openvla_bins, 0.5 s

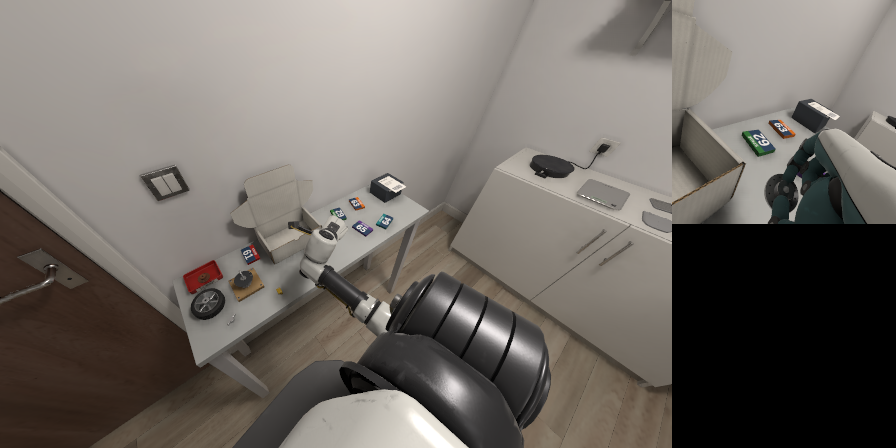R -26 34 827, -11 35 93, 48 -80 36, 7, tips 18 31 106, 18 61 108, 6 45 62, -10 43 56, -22 41 51. Base. Head -48 45. Camera 707, 0 -70 -71

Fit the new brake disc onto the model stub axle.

126 128 126 129 128 128 0 128 128 128 128 128 128 128 128 128 128 128 128 128 128 128 143 210 129 128 128
